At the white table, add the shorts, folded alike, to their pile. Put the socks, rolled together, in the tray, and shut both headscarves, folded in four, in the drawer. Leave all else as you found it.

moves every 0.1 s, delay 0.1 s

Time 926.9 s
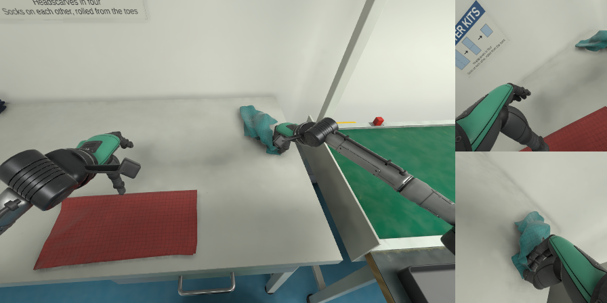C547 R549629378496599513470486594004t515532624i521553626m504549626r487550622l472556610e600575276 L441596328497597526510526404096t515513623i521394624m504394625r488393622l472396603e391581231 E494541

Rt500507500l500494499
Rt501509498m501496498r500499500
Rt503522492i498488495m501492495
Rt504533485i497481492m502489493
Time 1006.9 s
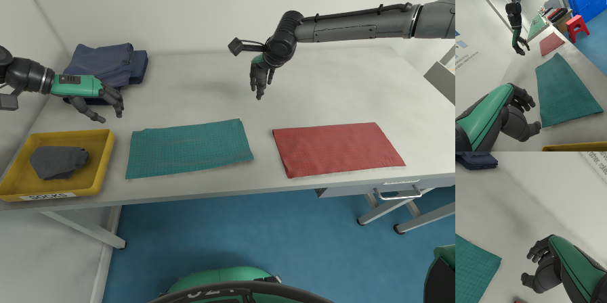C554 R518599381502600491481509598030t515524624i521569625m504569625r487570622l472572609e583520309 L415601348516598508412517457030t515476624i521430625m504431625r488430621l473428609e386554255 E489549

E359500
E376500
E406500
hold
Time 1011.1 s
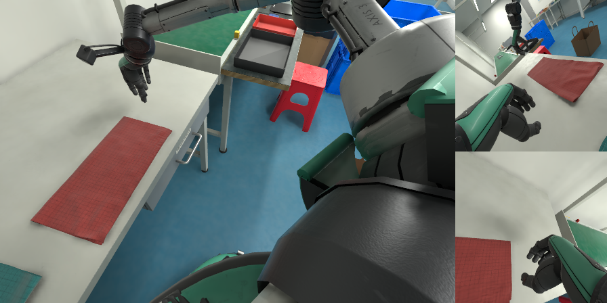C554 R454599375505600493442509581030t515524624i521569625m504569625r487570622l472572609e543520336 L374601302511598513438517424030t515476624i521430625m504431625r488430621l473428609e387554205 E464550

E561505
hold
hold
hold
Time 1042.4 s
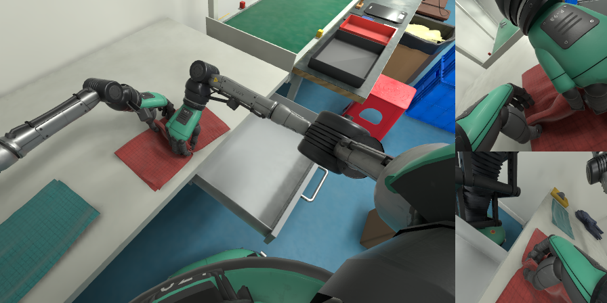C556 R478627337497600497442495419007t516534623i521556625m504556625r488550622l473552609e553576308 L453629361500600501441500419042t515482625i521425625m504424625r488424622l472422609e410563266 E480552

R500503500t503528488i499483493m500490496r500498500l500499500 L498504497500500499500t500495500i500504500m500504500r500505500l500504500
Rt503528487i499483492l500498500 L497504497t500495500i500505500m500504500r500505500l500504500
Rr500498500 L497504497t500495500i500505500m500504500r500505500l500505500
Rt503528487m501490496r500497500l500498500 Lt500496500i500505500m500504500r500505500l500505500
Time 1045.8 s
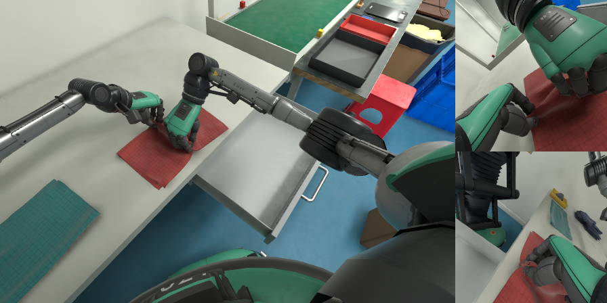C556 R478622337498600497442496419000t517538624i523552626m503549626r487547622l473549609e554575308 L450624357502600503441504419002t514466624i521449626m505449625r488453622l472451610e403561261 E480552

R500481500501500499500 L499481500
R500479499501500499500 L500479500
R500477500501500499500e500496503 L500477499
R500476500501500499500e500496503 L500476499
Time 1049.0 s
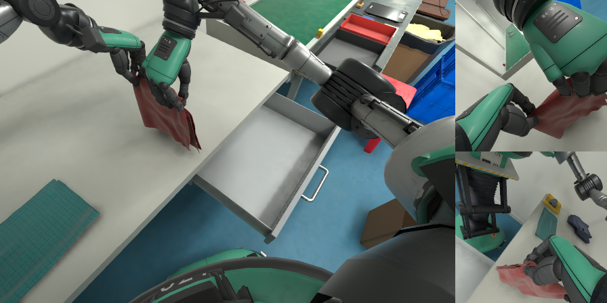C557 R478581336503600504442505419000t517539624i523553626m503549626r487547622l473549609e555558318 L450583357503600504441505419002t514466624i521449626m505449625r488453622l472451610e397545262 E480552

hold
hold
hold
hold
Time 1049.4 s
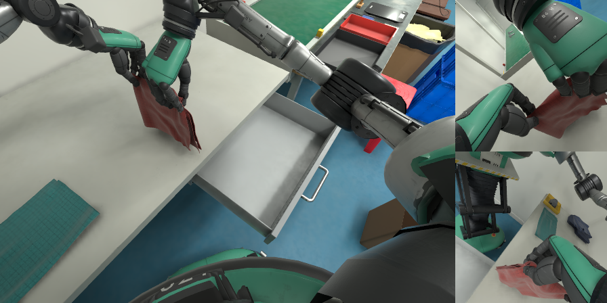C557 R478581336503600504442505419000t517539624i523553626m503549626r487547622l473549609e555558318 L450583357503600504441505419002t514466624i521449626m505449625r488453622l472451610e397545262 E480552

hold
hold
hold
hold
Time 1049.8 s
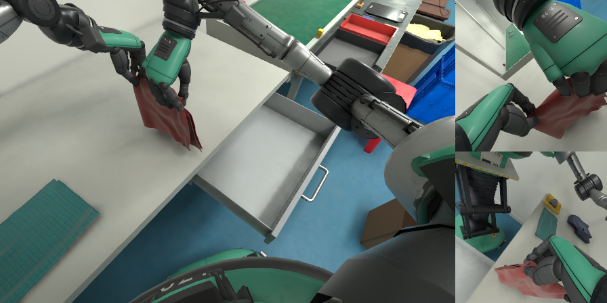C557 R478581336503600504442505419000t517539624i523553626m503549626r487547622l473549609e555558318 L450583357503600504441505419002t514466624i521449626m505449625r488453622l472451610e397545262 E480552

hold
hold
hold
hold
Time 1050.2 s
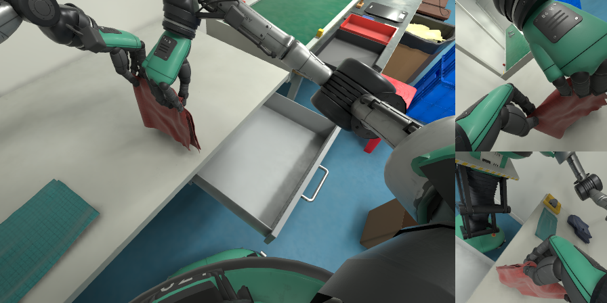C557 R478581336503600504442505419000t517539624i523553626m503549626r487547622l473549609e555558318 L450583357503600504441505419002t514466624i521449626m505449625r488453622l472451610e397545262 E480552

hold
hold
hold
hold
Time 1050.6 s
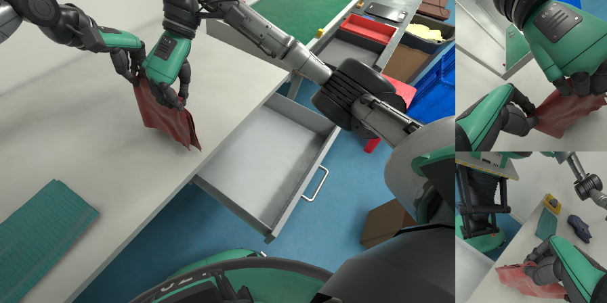C557 R478581336503600504442505419000t517539624i523553626m503549626r487547622l473549609e555558318 L450583357503600504441505419002t514466624i521449626m505449625r488453622l472451610e397545262 E480552

hold
hold
R512500499501502499500 L513499499501501499500
R525500498502503499500 L525498499502502498500
R534500498503502498500e536496497 L535499498503502498500
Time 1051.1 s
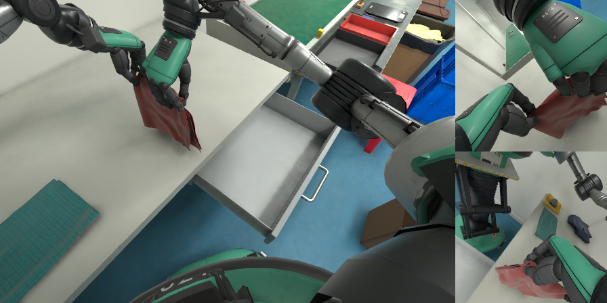C557 R479581336504600504441506419000t517539624i523553626m503549626r487547622l473549609e557558318 L452583357503600505441505419002t514466624i521449626m505449625r488453622l472451610e398546262 E480552

R536500498503501498500e537491497 L536500498503501498500
R537500498503500498500 L538500498503500498500
R538501498503500498500 L537501498504500498500
R539501499504500497500 L539501499504500497500
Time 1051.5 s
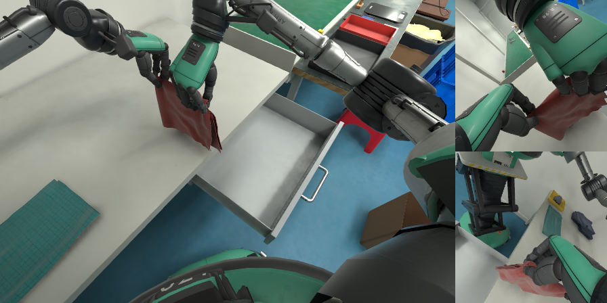C556 R493582336506599509440511421000t517539624i523553626m503549626r487547622l473549609e571557316 L465583357506599508440510421002t514466624i521449626m505449625r488453622l472451610e401547265 E480552

R540501500504500497500 L540501500505500497500
R541501501504500497500 L541501500505500497500m499510495
R541501502504500497500 L542501501505500497500e516504511
R541502502505500496500 L542502502505500497500
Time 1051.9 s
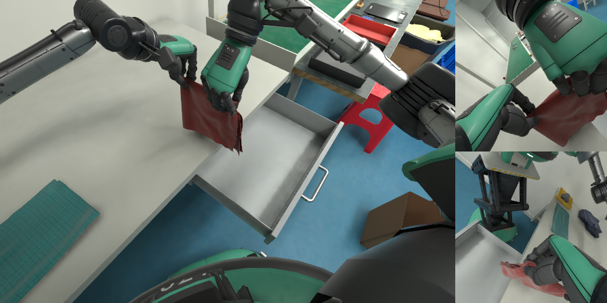C556 R509582336509598515440517422000t517539624i523553626m503549626r487547622l473549609e585555312 L482584357510598514440517422002t514466624i521449626m505449625r488453622l472451610e406550269 E480552

R541502503505500496500 L541502503505500496500
R541502504505500496500 L541503503506500496500
R540503505505500497500 L540503504506499496500i498521490
R540504506505499497500 L540503505506499496500
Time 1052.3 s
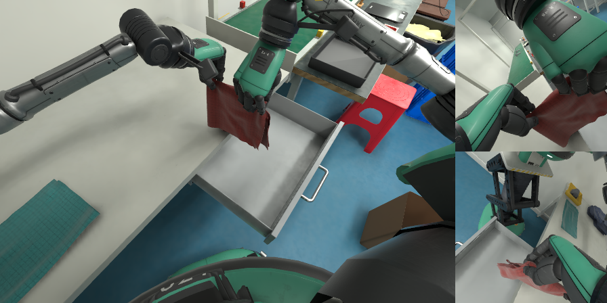C557 R526583337514597522441526423000t517539624i523553626m503549626r487547622l473549609e597551305 L498585358514597521441525423001t514465624i521448626m502449625r488453622l472451610e415552274 E480552

R539504507506499496500 L539504507506500496500
R539507508506500496500 L539506508507500496500
R538510509507500496500 L538510509507500496500e529511506
R538516510507500495500 L538516510508499496500e531513504
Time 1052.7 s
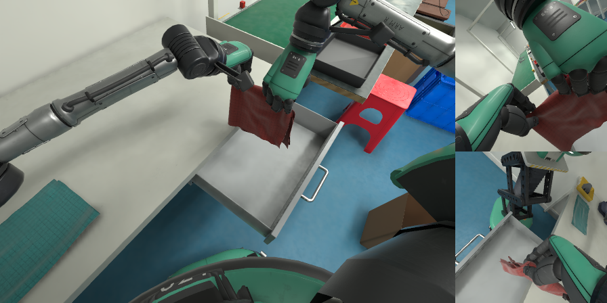C556 R542585340518594529443535425000t517539624i523553626m503549626r487547622l473549609e608545297 L515586361519594529443535425001t514465624i522449626m502449625r488453622l472451610e425557277 E480552

R537521511508499495500 L537521511508499496500e532512503
R535525512507500496500 L534525511508499496500e530509503
R530526511507500497500 L530527512507499496500e529505503
R523527510505500497500 L523527511506500497500
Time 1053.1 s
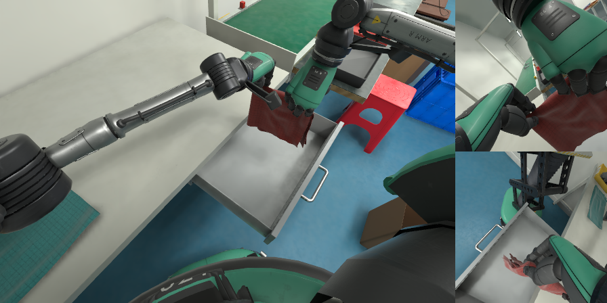C556 R557593345524589539446545429000t517538624i523553626m503549626r487547622l473549609e615539289 L530594366524589538446545429001t514465624i522449626m502449625r488453622l472451610e438561279 E480552

R518526509504499497500 L518526510504500498500
R514525509 L513525509503500498500
R512525508502500499500 L511525509502499498500
R509525506 L509525508
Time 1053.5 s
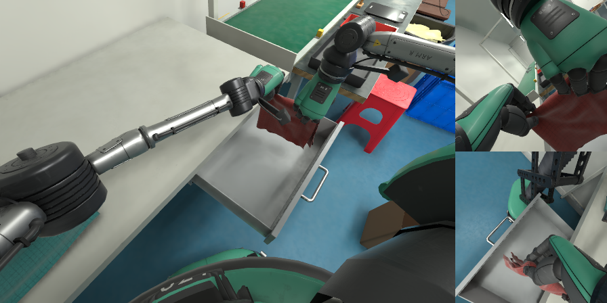C557 R565603349527586544448551431000t517538624i523553626m503549626r487547622l473549609e617538287 L538605370527586544447551432001t514465624i522448626m502449625r488453622l472451610e449564278 E480552

R507525505502500499500 L508525506501500499500
R505524504 L506524505
R504522504 L503522504
R502514502 L502513502
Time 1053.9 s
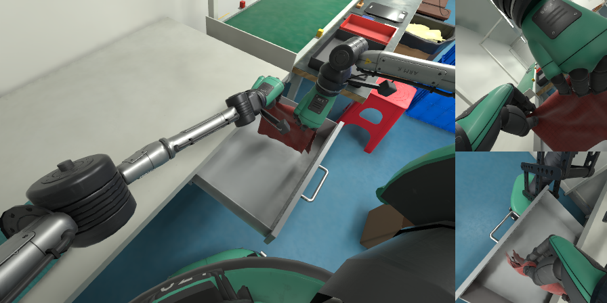C557 R569614352528585545449553432000t517538624i523553626m503549626r487547622l473549609e616541287 L541615373528585545448553433001t514465624i522448626m502449625r488453622l472451610e458567276 E480552

L500505501501499500500
hold
hold
hold
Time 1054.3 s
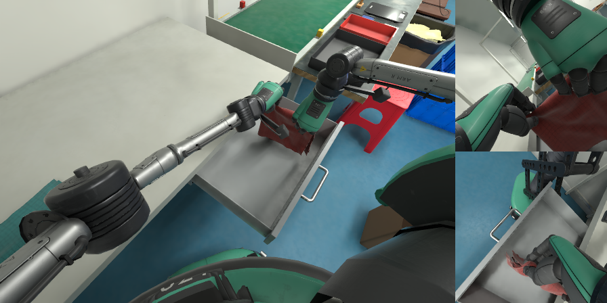C557 R569617352528585545449553432000t517538624i523553626m503549626r487547622l473549609e616542288 L542619373528585545449553433001t514465624i522448626m502449625r488453622l472451610e462569274 E480552

hold
hold
hold
hold
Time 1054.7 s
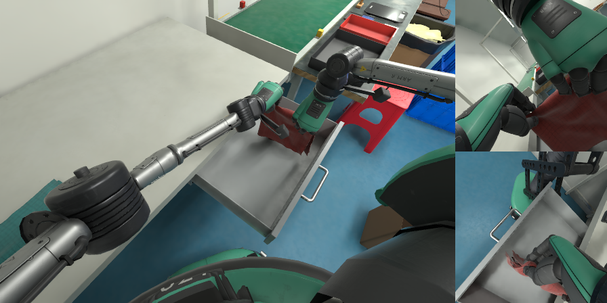C557 R569617352528585545449553432000t517538624i523553626m503549626r487547622l473549609e616542287 L542619373528585546449553433001t514465624i522448626m502449625r488453622l472451610e462569274 E480552

hold
hold
hold
hold
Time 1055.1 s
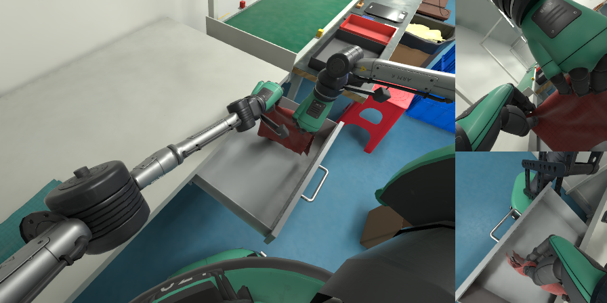C557 R569617352528585545449553432000t517538624i523553626m503549626r487547622l473549609e616542288 L542619373528585546449553433001t514465624i522448626m502449625r488453622l472451610e462569274 E480552

hold
hold
hold
R499504499 L499504499
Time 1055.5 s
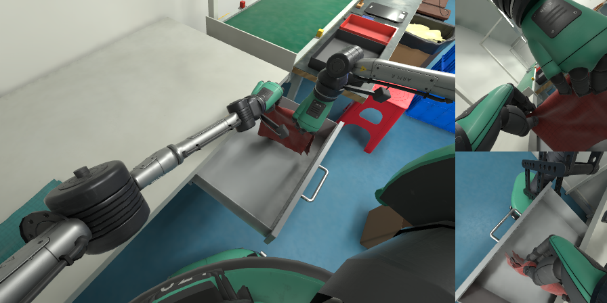C557 R569617352528585545449553432000t517538624i523553626m503549626r487547622l473549609e616542288 L542619373528585546449553433001t514465624i522448626m502449625r488453622l472451610e462569274 E480552

R498509498 L499509498
R497513496 L498513497
R497514495 L497514496
R496515494 L495514494e497506497
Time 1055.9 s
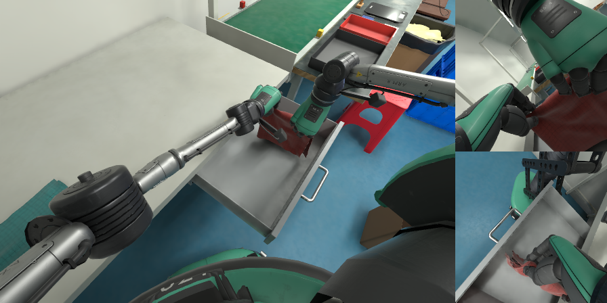C557 R568621351528585545449553432000t517538624i523553626m503549626r487547622l473549609e615543288 L541622372528585546449553432001t514465624i522448626m502449625r488453622l472451610e463570273 E480552

R494515492 L494516493
R493516490 L492516491
R492518489499500501500 L492518489499500500500
R490519486498500502500 L490519486498500501500
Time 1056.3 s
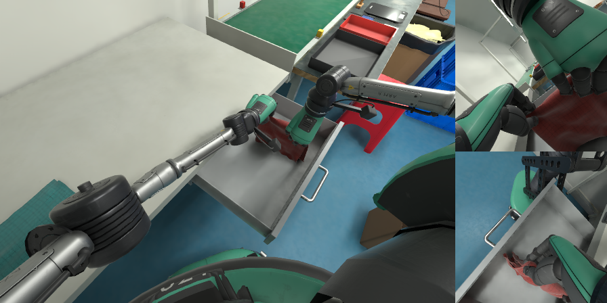C556 R566628348528585545449553432000t517538624i523553626m503549626r487547622l473549609e615546288 L539629369528585545449553432001t514465624i522448626m502449625r488453622l472451610e462573271 E480552

R487520483497500502500 L488520484497500503500
R486520480496500503500 L486520481496500504500
R484519479496500504500 L485521479495500503500
R484519478495500504500 L484521478495500503500
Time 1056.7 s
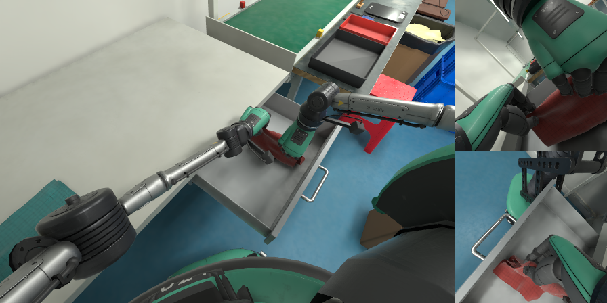C556 R561636341525588541447548430000t517538624i523553626m503549626r487547622l473549609e614549288 L534637362524588542447548430001t514465624i522448626m502449625r488453622l472451610e455578268 E480552

R485519479496500503500 L484520479495500503500
R487519481496500503500 L486518481496501503500
R487518482497500503500 L487518483496500503500
R487516483497500502500 L488517483497500502500
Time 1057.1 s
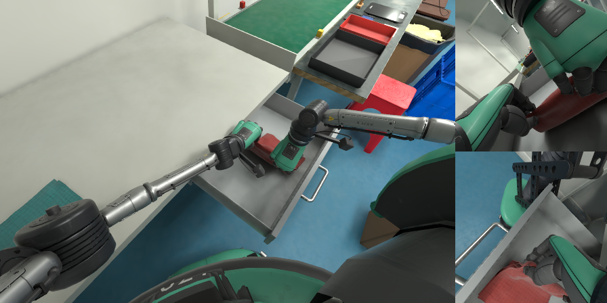C556 R555644333521591536445541428000t517538624i523553626m503549626r487547622l473549609e612553288 L528645354521591536445542428001t514465624i522448626m502449625r488453622l472451610e447582265 E480552

R488516483497500502500 L488516484497500502500
R488515484498500502500 L488515485498500502500
R490514486498500502500 L490514486498500502500
R490512486 L490514487498500501500
